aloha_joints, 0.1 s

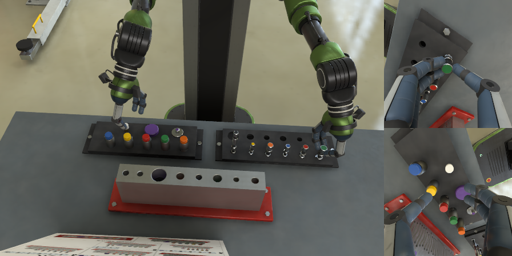R joints -4 -14 107 -21 -58 -147, 437 -231 105, 0 0 -100, -91 41 0, 55, tips 0 -36 146, 12 35 147, -12 35 147. L joints 13 -4 90 -11 -50 -163, 478 327 59, -4 -2 -100, 90 44 -4, 11, tips 0 15 145, 12 -13 146, -12 -13 146. Torso joints 762. Base. Camera 1093 -9 861, -64 -4 -77, -7 100 0
[0.226, -0.069, 1.571, -0.184, -0.867, -2.838, 0.09, 0.000, 0.015, 0.145, 0.012, -0.013, 0.146, -0.012, -0.013, 0.146, -0.063, -0.242, 1.859, -0.362, -1.005, -2.558, 0.43, 0.000, -0.036, 0.146, 0.012, 0.035, 0.147, -0.012, 0.035, 0.147, 0.762, 0.000, 0.000, 0.000]

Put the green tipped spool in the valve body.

[0.226, -0.072, 1.595, -0.180, -0.887, -2.844, 0.00, 0.000, 0.010, 0.143, 0.012, -0.009, 0.145, -0.012, -0.008, 0.144, -0.063, -0.242, 1.859, -0.362, -1.005, -2.558, 0.44, 0.000, -0.037, 0.146, 0.012, 0.036, 0.147, -0.012, 0.036, 0.147, 0.762, 0.000, 0.000, 0.000]
